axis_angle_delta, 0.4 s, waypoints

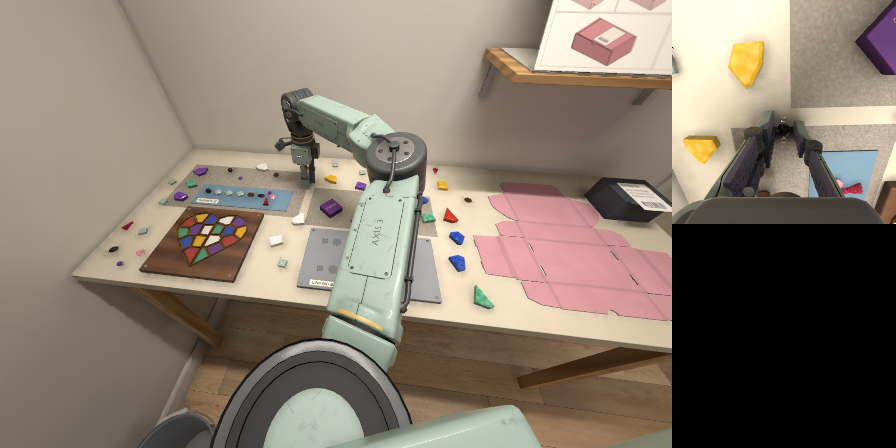R 868 -44 798, 0 0 -100, -94 35 0, 25. Base. Head -11 49. Camera 233 -15 1292, 65 -13 -75, -20 -98 0

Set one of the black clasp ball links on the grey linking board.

position: 0.0 0.0 0.3
